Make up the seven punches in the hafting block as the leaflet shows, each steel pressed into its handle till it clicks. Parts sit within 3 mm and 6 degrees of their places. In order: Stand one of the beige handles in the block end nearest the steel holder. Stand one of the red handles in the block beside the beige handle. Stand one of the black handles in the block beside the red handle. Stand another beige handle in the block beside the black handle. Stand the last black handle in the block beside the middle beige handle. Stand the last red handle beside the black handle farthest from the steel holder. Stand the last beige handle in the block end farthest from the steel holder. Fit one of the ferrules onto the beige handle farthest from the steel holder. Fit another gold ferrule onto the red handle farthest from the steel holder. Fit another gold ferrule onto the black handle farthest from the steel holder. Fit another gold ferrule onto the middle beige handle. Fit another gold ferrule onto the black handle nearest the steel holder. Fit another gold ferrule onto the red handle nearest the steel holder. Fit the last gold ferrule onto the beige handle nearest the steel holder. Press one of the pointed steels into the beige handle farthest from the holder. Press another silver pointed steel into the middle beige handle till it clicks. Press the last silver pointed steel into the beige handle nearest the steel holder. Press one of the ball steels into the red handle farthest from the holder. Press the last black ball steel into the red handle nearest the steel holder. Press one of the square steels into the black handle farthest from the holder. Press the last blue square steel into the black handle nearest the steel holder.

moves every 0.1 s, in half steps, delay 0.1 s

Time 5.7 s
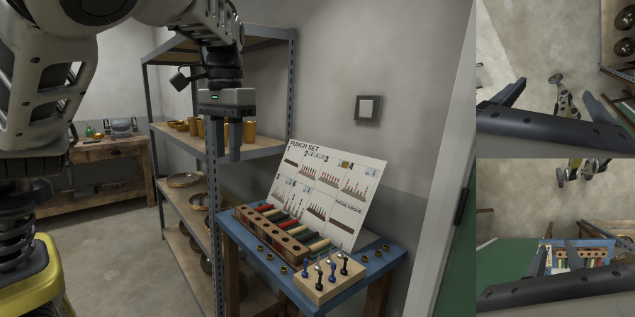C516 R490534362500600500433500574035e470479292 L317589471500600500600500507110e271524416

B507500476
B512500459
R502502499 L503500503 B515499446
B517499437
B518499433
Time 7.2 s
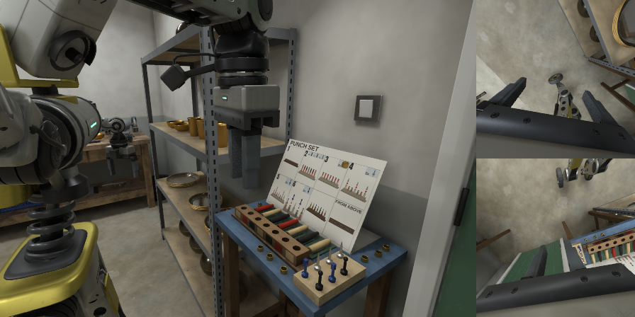C516 R503534334500600500461500592035e465479278 L375589494500600500596500474110e316524458

B557502542
B556502542
L498500500 B551502539
B542502532
R498498500 B528501521
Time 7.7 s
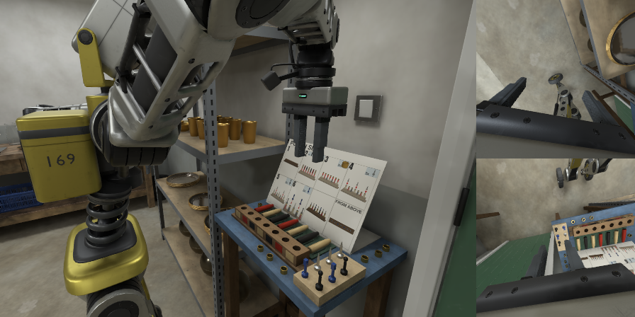C516 R535534365500600500447500585035e504479303 L383589504500600500599500489110e329524458

B513500510
R495498495
hold
L500500500
hold
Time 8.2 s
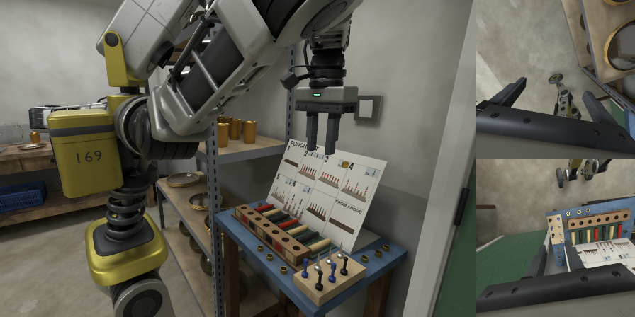C516 R539534371500600500445500583035e508479306 L384589505500600500600500492110e331524458

hold
hold
hold
E513506
E536518
E558528
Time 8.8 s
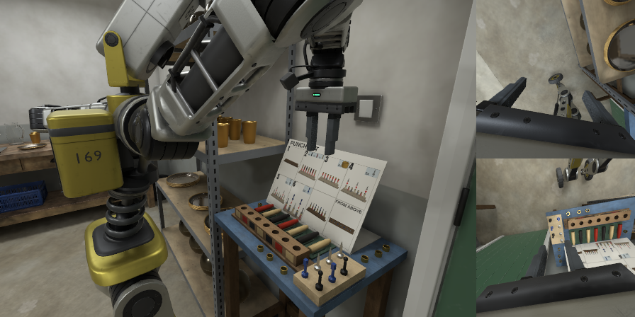C516 R539534371500600500445500583035e508479306 L384589506500600500600500492110e331524458

E563530
E547522
hold
hold
hold
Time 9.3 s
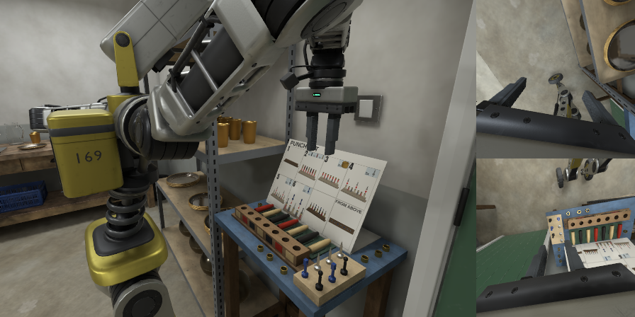C516 R539534371500600500445500583035e508479306 L384589506500600500600500492110e331524458

hold
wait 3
R499502502502500501500
R496504505506502502500
R493506512512506507500e498508490
R490508519521508511500e495512487
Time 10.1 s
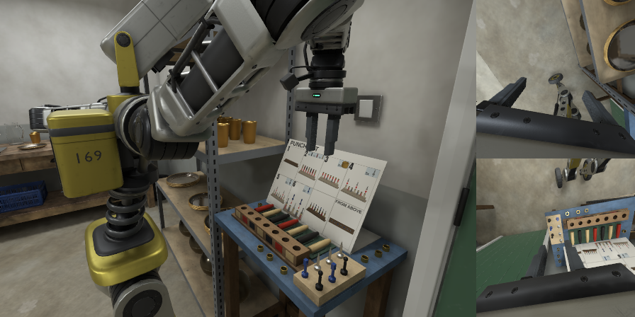C516 R538534372498600503446497584035e508480305 L384589506500600500600500492110e331524458

R486510527528510516500e495520481
R483510534535514519500e496528474
R484506543543518522500e496534472
R484498554549522527500e495540470
R486488559556526532500e497550471
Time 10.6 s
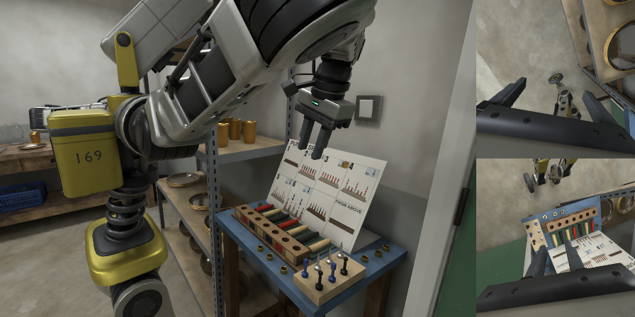C516 R535536381484592536461461583035e507488298 L384589506500600500600500492110e331524458

R492478564561530537500e497554471
R502468568563534540500e500560474
R515460567566540545500e504566480
R530454563565544552500e507574483
R546452556563546557500e511578489
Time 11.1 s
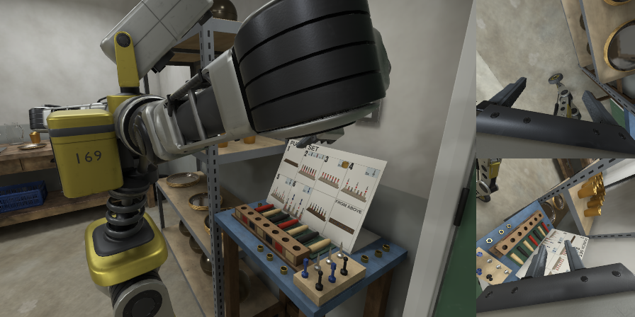C516 R535528399477547585509414550035e508504292 L384589506500600500600500492110e331524458

R557462550558548564500e516580498
R567480546551550569500
R572502546541548576500
R568532549530544582500e530580528
R558562553518538586500e533568536
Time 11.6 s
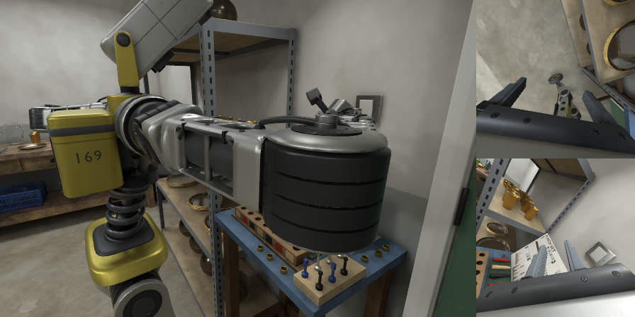C516 R552523412508496600573432491035e513526295 L384589506500600500600500492110e331524458

R544584556505534585500
R534600549492534579500e531546544
R528606536483534571500
R526608522475532563500
R524602506470532555500
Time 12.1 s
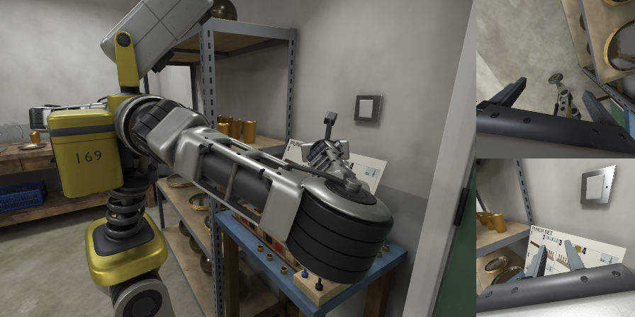C516 R562548425538517591593495463035e522538307 L384589506500600500600500492110e331524458

R517596492468532549500
R506592485465532546500e522504531
R496586479465530542500e523498534
R489578476465526537500e520500530
R482570471464524533500e518500529
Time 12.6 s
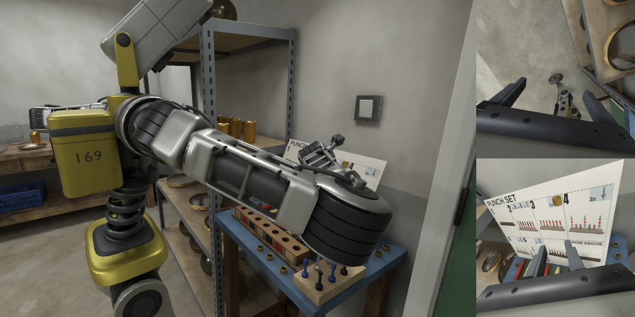C516 R564573422544560567575517436035e527539315 L384589506500600500600500492110e331524458

R479558467466522529500e516498529
R477548466468520525500e515496526
R475540466469516522500e513496525
R477532468471514518500e512496523
R480524470474512515500e510496522
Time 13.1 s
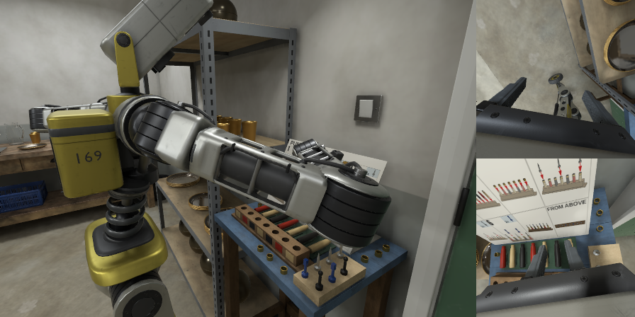C516 R558587413536586537557511419035e531538322 L384589506500600500600500492110e331524458

R482518475478510510500e509496519
R486512477482508507500
R490508483486506507500
R492506488490504504500
hold
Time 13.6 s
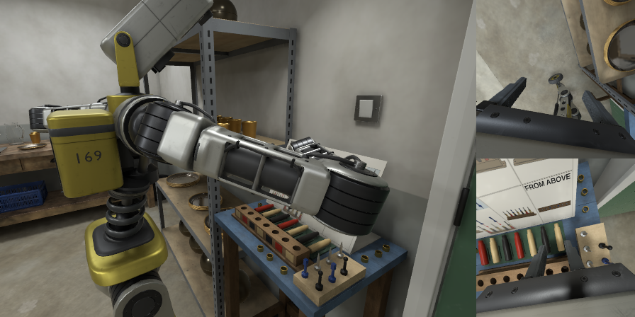C516 R554591407530594518550501413035e533538325 L384589506500600500600500492110e331524458

hold
R504510502498500506500
R508526506495500511500
R515544511491500516500
R519558512487498521500
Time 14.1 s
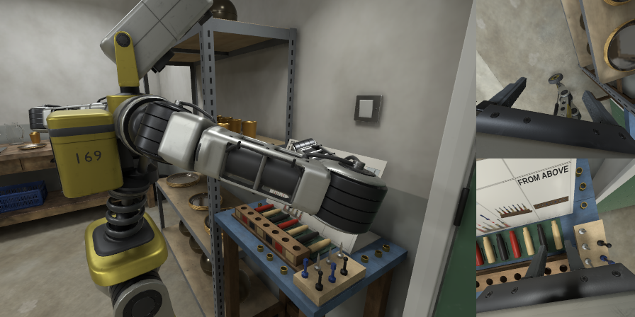C516 R555595407525596515550500413035e534539329 L384589506500600500600500492110e331524458

R519562510486498522500
R519558510489500521500
R514542508491500516500
R508526506493500510500
R506512502
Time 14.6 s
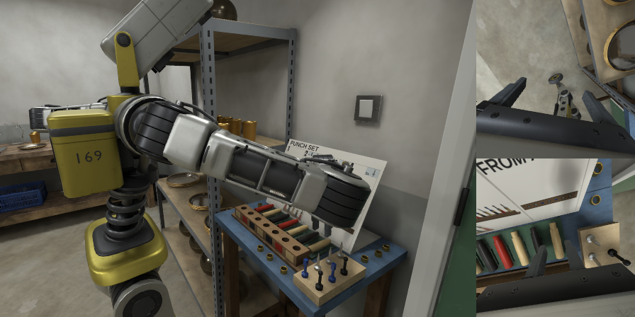C516 R560609410507600504550500414035e535544340 L384589506500600500600500492110e331524458

R502504501
hold
hold
R502512501
R503526499
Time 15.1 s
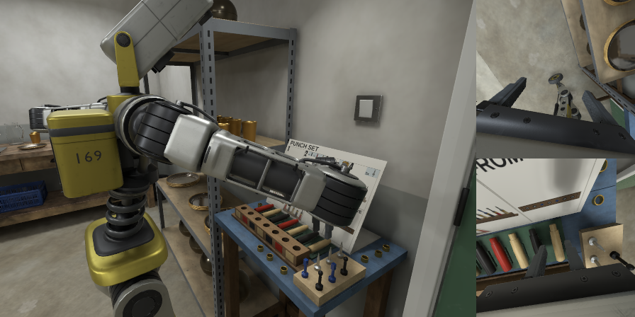C516 R560610410506600503550500414035e535545341 L384589506500600500600500492110e331524458

R502536501
R500538500
R500532500
R501522498
R500512500
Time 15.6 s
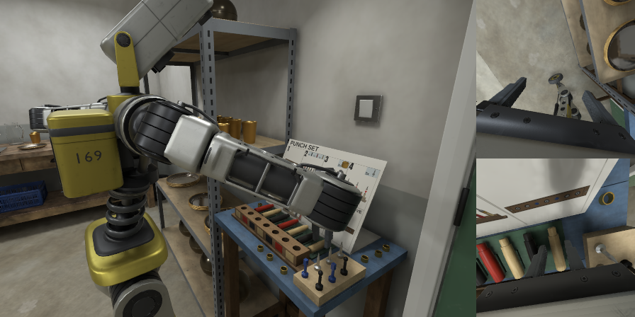C516 R561619410506600503550500414035e534548342 L384589506500600500600500492110e331524458

hold
hold
R500500500500500500465
hold
hold
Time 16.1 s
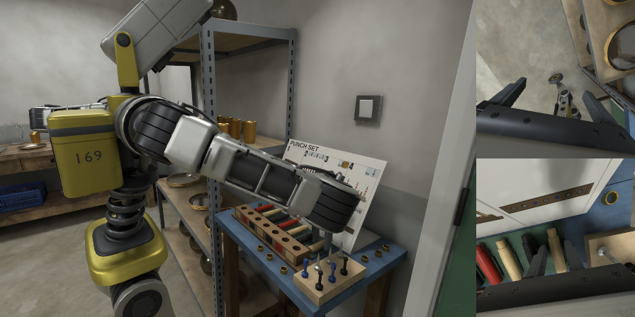C516 R561620410506600503550500414020e533549343 L384589506500600500600500492110e331524458

hold
R500496500
R500482500
R500466500502500496500
R495458496507502488500
R491458492511502479500
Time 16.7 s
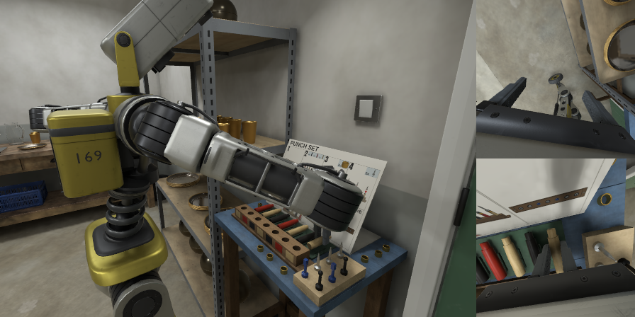C516 R560614410510599506550500413020e534546339 L384589506500600500600500492110e331524458

R488464493514502473500e496480453
R486472492514502471500
R486474492515502469500
R484474491515502469500
R484474491515502469500
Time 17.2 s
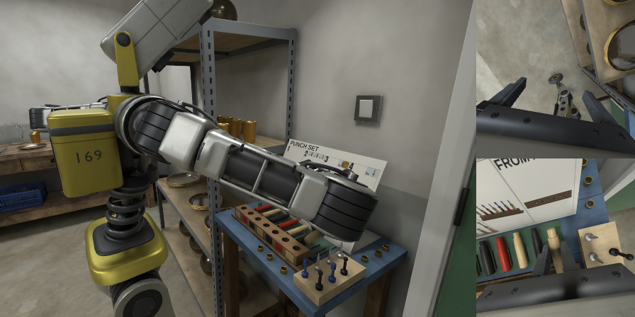C516 R556606408537591518548498412020e532543327 L384589506500600500600500492110e331524458

R484474491515502469500
R484476491516502468500
R487478490516504468500
R486480492515504469500
R484482491515502469500
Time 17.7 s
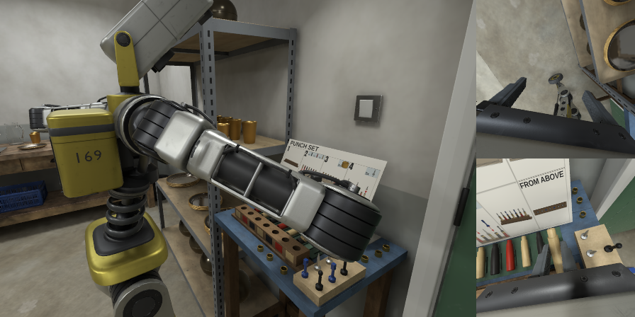C516 R552599405562573529545498411020e527545319 L384589506500600500600500492110e331524458

R482482490516502468500
R483484489516502468500
R485486489516502468500
R484488491516502468500
R482490490516502468500
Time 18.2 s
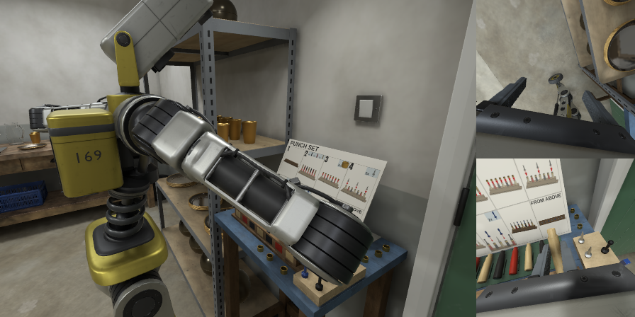C516 R548595402580547537542498409020e523550316 L384589506500600500600500492110e331524458

R481492490514504467500
R481494490516504468500
R481494490516502468500
R481494488516502468500
R479494489515502469500
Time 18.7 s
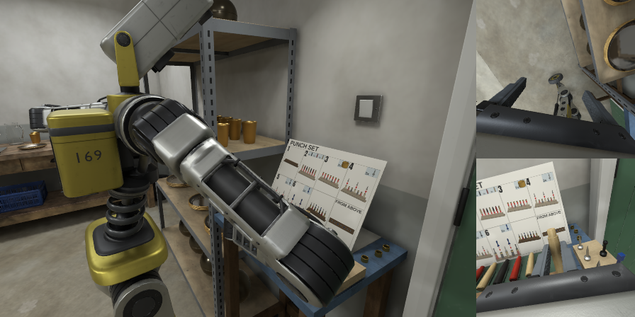C516 R542594399591515539539499408020e518558316 L384589506500600500600500492110e331524458

R479496489514502471500
R482500490514502473500e491524516
R487512495508502482500
R494520498504500491500
R498516499
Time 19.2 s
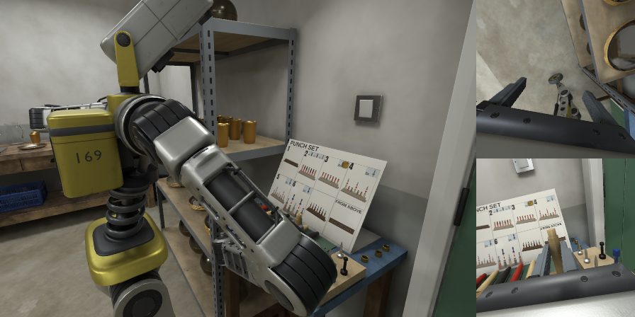C516 R538595397592493538538500408020e515564319 L384589506500600500600500492110e331524458

hold
R500502500
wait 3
R500502500
R501506498
R501510498
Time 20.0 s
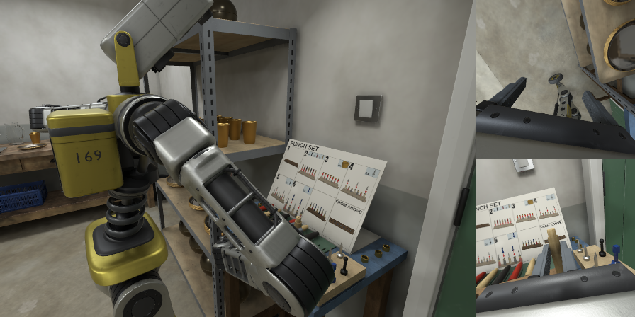C516 R538597397592493538539500408020e515565320 L384589506500600500600500492110e331524458

R500512500
R499512502
R500512500
R500510500
R500510500
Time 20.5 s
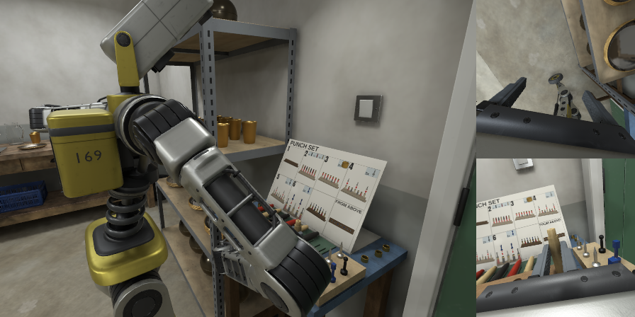C516 R538600397592493538539500408020e514566320 L384589506500600500600500492110e331524458

R500512500
R500512500
R500510500
R500510500
R500512500
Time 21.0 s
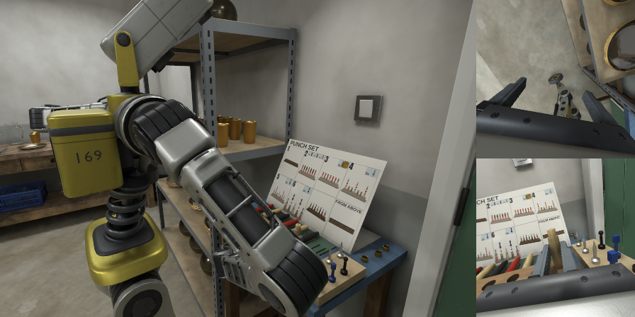C516 R538603397592493538539500408020e513567321 L384589506500600500600500492110e331524458

R500512500
R498512499
R498512499
R500512500
R500510500
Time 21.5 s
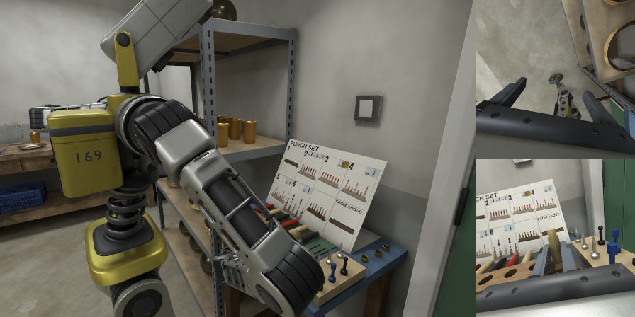C516 R538606397592493538539500408020e513569322 L384589506500600500600500492110e331524458

R500508500
hold
hold
hold
R500500500500500500515
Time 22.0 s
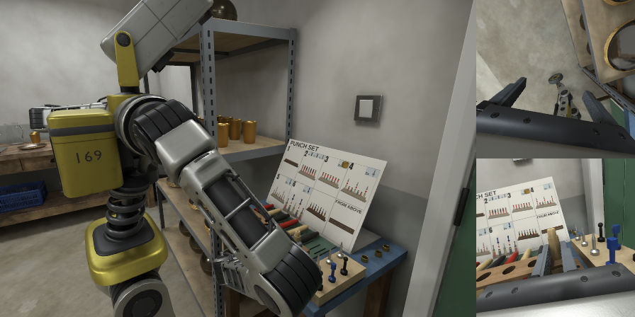C516 R538607397592493538539500408020e512569322 L384589506500600500600500492110e331524458

R500500500500500500511
hold
hold
R500492500
R500476500
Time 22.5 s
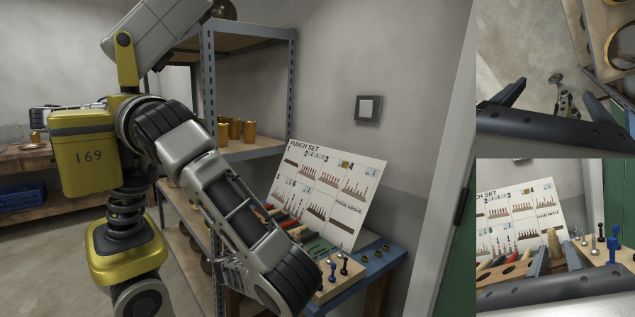C516 R538607397592493538539500408031e512569322 L384589506500600500600500492110e331524458

R501454503499500502504
R502430505498500506500e520468483
R505426513493500510500e523466486
R507454525489500521500e521474496
R509484536486498529500
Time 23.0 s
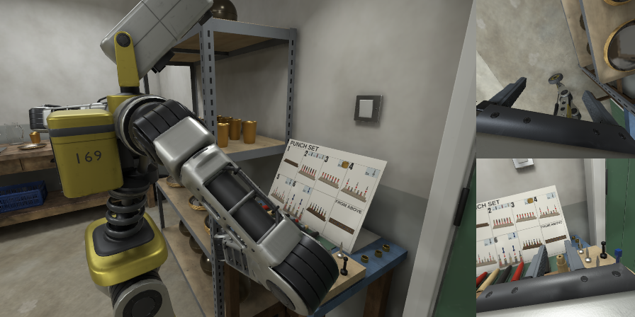C516 R539592400592504538538499408035e517562319 L384589506500600500600500492110e331524458

R507500540485496531500
R508508538484498532500
R506510537484498532500
R506510537484498532500
R504512536483498534500
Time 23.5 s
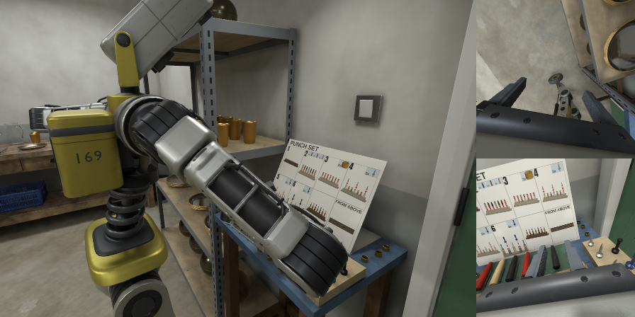C516 R541594410585537537541497409035e522560325 L384589506500600500600500492110e331524458

R504514536483496534500
R504514536484496532500
R504514536484498532500
R502514536483498534500
R503516534483498534500
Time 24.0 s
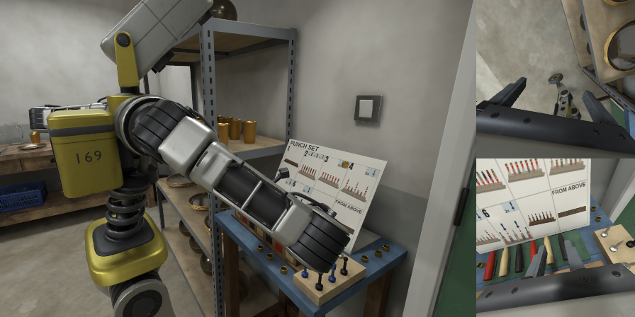C516 R542597420568566531544497410035e526559335 L384589506500600500600500492110e331524458

R501516533483498534500
R500516535483498534500
R500518535484498532500
R501518533486498533500
R501518533486498533500
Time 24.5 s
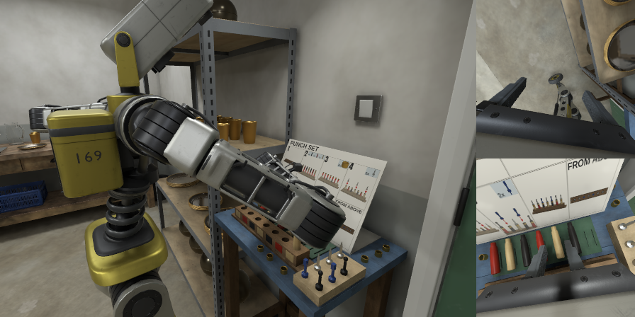C516 R543602430543588521547498412035e530557347 L384589506500600500600500492110e331524458

R500516535484496532500
R500516535484496532500
R501516533484498532500
R500516530485498531500
R500516526487498525500
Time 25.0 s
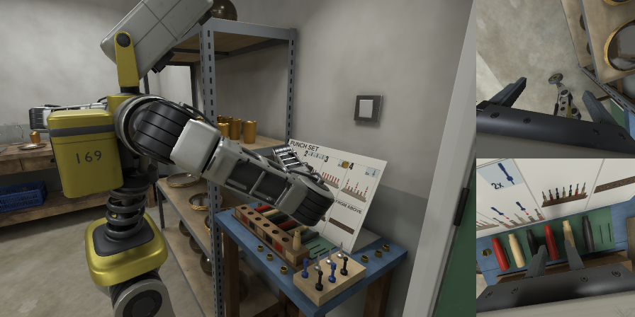C516 R543606439514599507549499413035e530555363 L384589506500600500600500492110e331524458

R499522517493498517500
R499522508496500509500
R499514502
hold
hold
